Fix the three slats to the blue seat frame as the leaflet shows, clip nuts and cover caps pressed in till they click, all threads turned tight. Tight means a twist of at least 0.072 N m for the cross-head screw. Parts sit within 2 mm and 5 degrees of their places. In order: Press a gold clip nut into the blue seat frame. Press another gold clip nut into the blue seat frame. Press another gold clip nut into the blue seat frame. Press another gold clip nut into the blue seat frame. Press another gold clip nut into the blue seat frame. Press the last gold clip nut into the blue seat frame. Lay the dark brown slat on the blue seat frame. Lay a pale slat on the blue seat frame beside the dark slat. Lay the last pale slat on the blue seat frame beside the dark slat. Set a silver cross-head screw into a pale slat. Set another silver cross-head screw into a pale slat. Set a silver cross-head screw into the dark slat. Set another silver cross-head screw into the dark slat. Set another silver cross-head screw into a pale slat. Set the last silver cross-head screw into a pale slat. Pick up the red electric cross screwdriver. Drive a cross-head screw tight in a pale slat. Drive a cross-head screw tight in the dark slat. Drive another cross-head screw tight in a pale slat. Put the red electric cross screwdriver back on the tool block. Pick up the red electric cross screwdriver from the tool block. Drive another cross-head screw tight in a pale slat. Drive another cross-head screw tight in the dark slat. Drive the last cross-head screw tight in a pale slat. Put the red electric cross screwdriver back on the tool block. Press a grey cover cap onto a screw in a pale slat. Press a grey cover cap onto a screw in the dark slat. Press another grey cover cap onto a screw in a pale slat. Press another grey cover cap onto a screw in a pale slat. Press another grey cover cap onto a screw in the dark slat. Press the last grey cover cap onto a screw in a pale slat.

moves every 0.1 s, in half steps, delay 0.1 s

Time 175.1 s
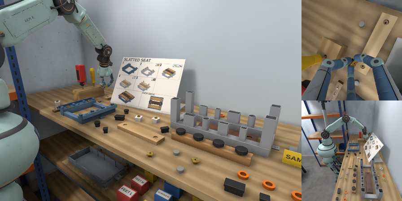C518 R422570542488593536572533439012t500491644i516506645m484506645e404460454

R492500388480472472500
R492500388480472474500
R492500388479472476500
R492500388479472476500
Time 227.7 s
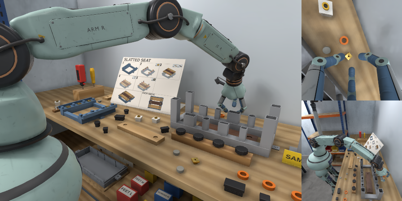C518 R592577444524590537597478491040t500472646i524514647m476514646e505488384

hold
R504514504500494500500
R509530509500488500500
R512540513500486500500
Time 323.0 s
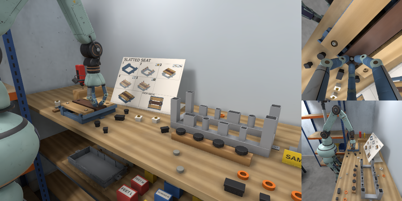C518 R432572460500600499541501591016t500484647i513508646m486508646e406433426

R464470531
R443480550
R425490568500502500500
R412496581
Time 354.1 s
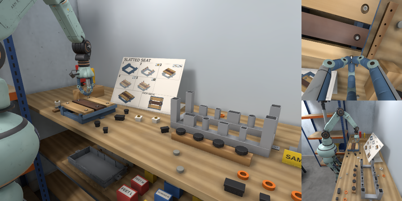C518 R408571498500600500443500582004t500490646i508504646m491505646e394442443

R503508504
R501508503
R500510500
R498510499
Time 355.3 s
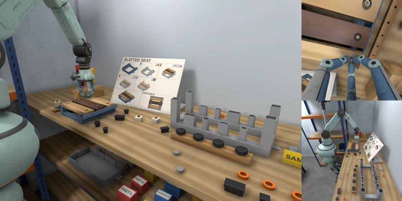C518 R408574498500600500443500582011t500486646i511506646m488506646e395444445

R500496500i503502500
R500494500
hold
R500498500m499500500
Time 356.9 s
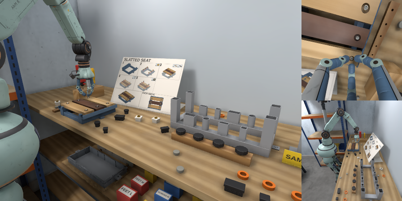C518 R408571498500600500443500582013t500486646i512507646m487507646e394442443

Rt500504498i494496497m506496497
Rt500501500i499500500m501500500
Rt500503499i496498499m504498499
Rt500498501i502501501m498501501
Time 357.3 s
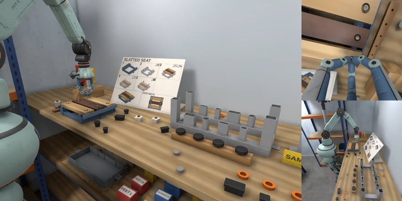C518 R408571498500600500443500582004t500489645i508505645m491505645e394442443

Rt500498502i503502502m497502502
R500506500m497502502
R500512500t500499501
R500512500
R500508500
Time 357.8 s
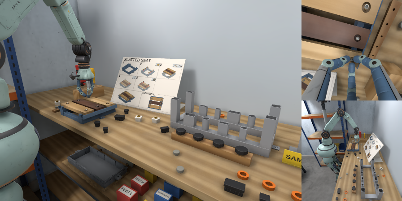C518 R408573498500600500443500582011t500487647i512507647m489507647e394443444

R500506500
hold
R503502504
R504502506
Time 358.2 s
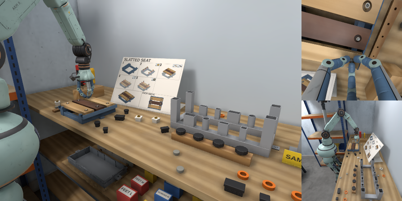C518 R408574498500600500443500582011t500487647i512507647m489507647e395444445

R504500506
R504500506
R502502505
R502502505
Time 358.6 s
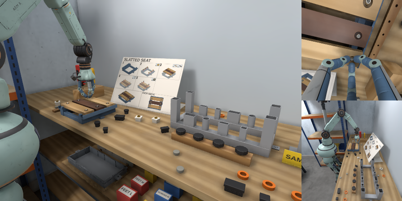C518 R409574499500600500443500582011t500487647i512507647m489507647e395444445

hold
hold
R497500496t500499500
R497500492t500496500i503501500m497502500
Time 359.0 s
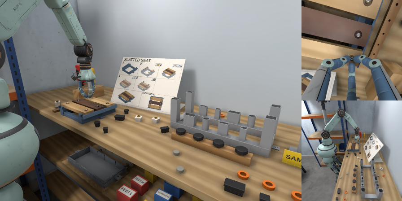C518 R409574499500600500443500582011t500487647i512507647m489507647e395444445

R496500494
R499498497
R500494500i501501500
R500492500
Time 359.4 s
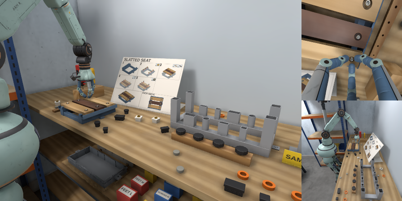C518 R408574498500600500443500582017t500483647i514508647m486508647e395443445

hold
hold
hold
R498478504t500488500i510506500m489506500
R495452509500498500500t500476500i521512500m479512500
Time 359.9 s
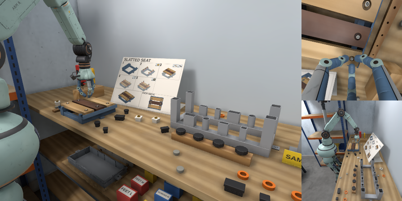C518 R408573498500600500443500582017t500483647i514508647m486508647e395443445

R489422517500496500500t500477500i521512500m479512500
R486402524500494500500m486508500
R482386531500492500500
R479384532500492500500i502501500
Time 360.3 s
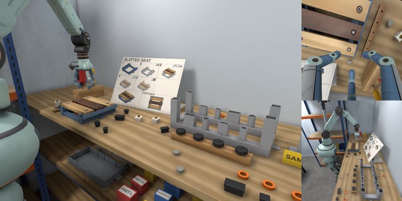C518 R406554503500600500440500580066t500459647i535520647m465520647e390435437

R478390534500492500500
R479398537499492502500
R475416545499490502500
R468434554500486500500
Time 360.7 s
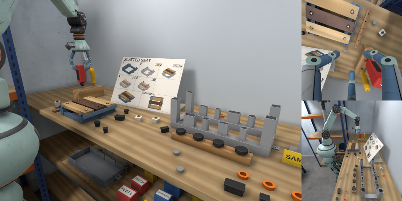C518 R402534509500600500436500577068t500458647i536521647m464521647e387431433

R459458567500484500500
R455478576500482500500
R454498582500482500500
R453512579500482500500
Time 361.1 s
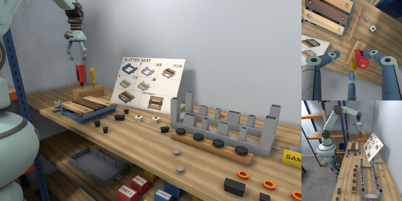C518 R393523525500600500426500567068t500458647i536521647m464521647e383440444

R468524554500488500500
R484526528502494501500
R495516509
R499506502
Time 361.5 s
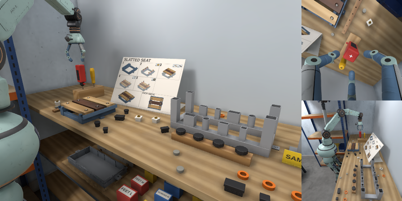C518 R387527535500600499421500562068t500458647i536521647m464521647e381446451

hold
hold
R500518500
R499540502
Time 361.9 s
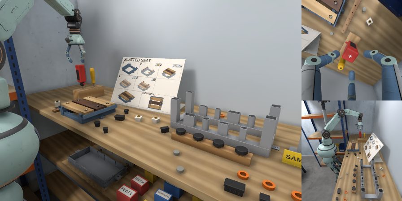C518 R387528536500600500421500562068t500458647i536521647m464521647e381447451

R499564502
R499578502500502500500
R502584501
R502580501
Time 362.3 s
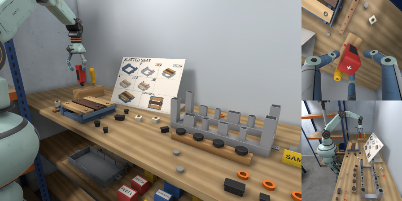C518 R387542536500600500422500562068t500458647i536521647m464521647e382450454

R500566500
R500544500
R500520500
hold
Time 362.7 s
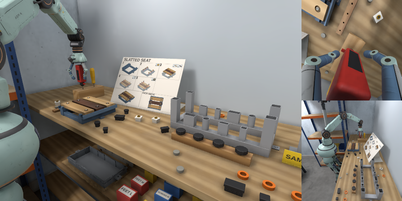C518 R387555536500600500422500562068t500458647i536521647m464521647e382455457

hold
Rt500505500i496497500m504497500
hold
Rt500505500i495498500m505497500
Rt500505500i495498500m505498500
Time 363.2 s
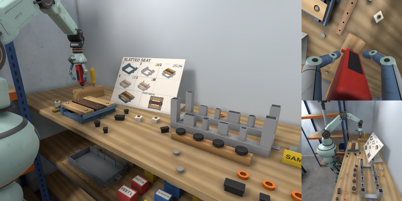C518 R387555536500600500422500562062t500461647i534519647m466519647e382455457

Rt500506500i495498500m505498500
Rt500506500i495497500m505497500
Rt500506500i496497500m505497500
Rt500506500i496497500m505497500
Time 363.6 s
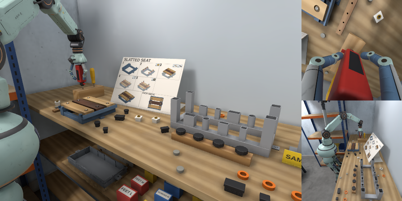C518 R387555536500600500422500562049t500468647i528516647m472516647e382455457

Rt500509497i489493496m511493496
Rt500527487i467481480m533481480
Rt500541473i453473458m547473458
Rt500544469i450472451m550472451
Rt500542471i451472453m549472453
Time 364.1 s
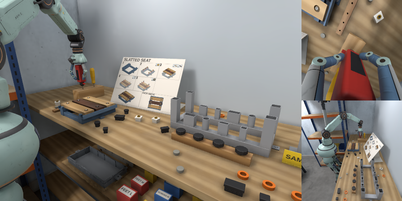C518 R387555536500600500422500562042t500473646i526514646m474514646e382455457

hold
Rm549472453
Rt500540473
hold
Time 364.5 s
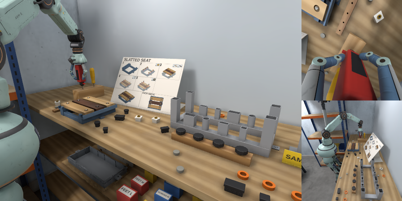C518 R387555536500600500422500562040t500474645i525515645m475515646e382455457

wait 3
R498496499
Ri451473453
hold
R500496500
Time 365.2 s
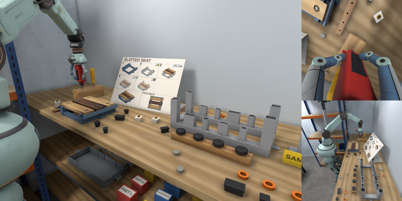C518 R387555536500600500422500562040t500474645i525515645m475515645e382455457

hold
R500496500
R500490500
R500484500
R498474499i451473453m550473452
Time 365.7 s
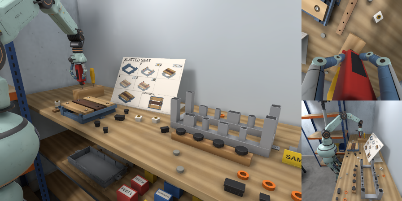C518 R387554536500600500422499562040t500474645i525515645m475514646e382455457

R498464499
R500452500
R501442498
R501436498
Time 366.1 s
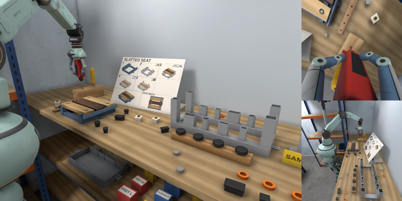C518 R387546536500600500422499562040t500474645i525515645m475515646e382452455

R501434498
R511454488
R525474472
R547488447
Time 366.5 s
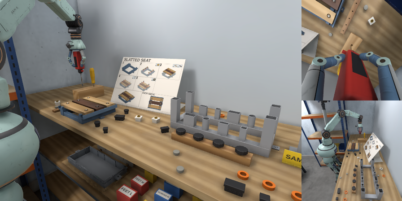C518 R388535534500600500422500562040t500474644i525515645m475515646e382448451

R564492427
R576496413
R579498410
R580498408
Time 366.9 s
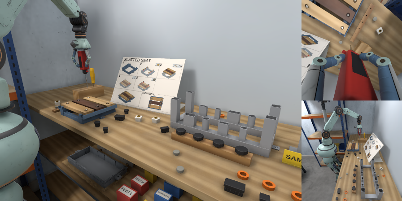C518 R404534516499600501422499562040t500474644i525515645m475515646e389435437

R579498410
R580498408t500539474i450473453m550473452
R580500408
R579500410
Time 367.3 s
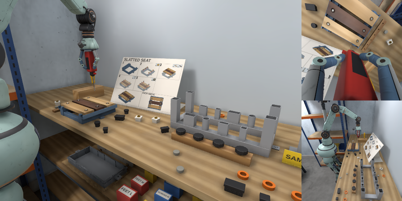C518 R422534496499600501422499562040t500475644i525515645m475515646e394428425

R578498412
R575502415
R567508422
R548514446
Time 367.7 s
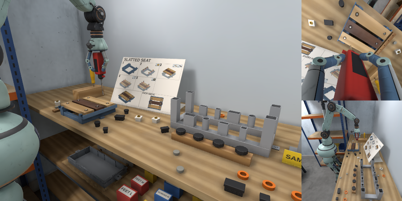C518 R436535479499600501422499562040t500475644i525515645m475515646e397425418

R526518471
R510512489t500538475i450473452m550473451
hold
hold
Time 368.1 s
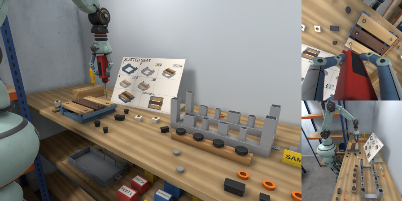C518 R441538473500600500422500562040t500474644i525515645m475515645e399425415

hold
R500500500
R501506498
R504520497503500504500
R504526496504500506500
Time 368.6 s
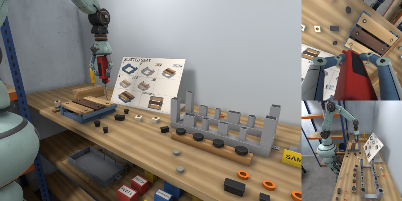C518 R441540473499600501422499562040t500474644i525515645m475515645e400425416

R504524497503500504500
R501518498
R500514500
R500516500t500537476i449473451m551474450
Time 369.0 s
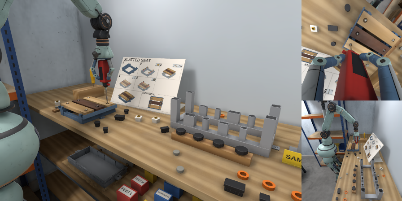C518 R442543472497600502422496562040t500475644i525516645m475516645e402426417

hold
Rt500539474i452471455m548471454
hold
hold
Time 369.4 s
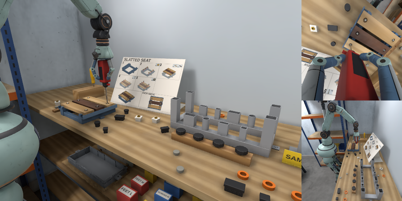C518 R442544472497600502422496562040t500476644i525516645m475516645e402426417

R500516500
hold
hold
hold
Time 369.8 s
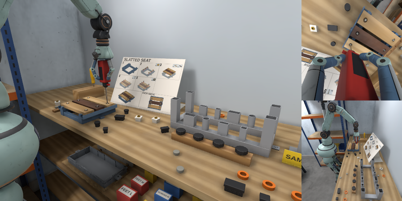C518 R442544473497600502422496562040t500476644i525515645m475516645e402427418

hold
R501516498
hold
R500512500
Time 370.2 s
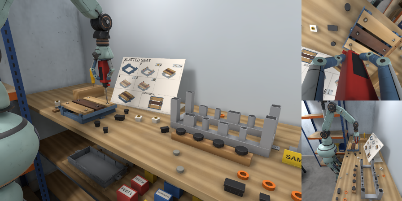C518 R442544472497600502422496562040t500476644i526515645m475516645e402427418

R498508499
R498506499
R500506500500500500500
hold
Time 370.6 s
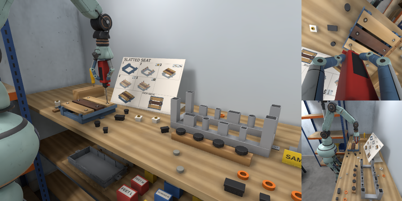C518 R442544473497600502422496562040t500476644i526515645m475516645e402427417

hold
hold
hold
R501504498
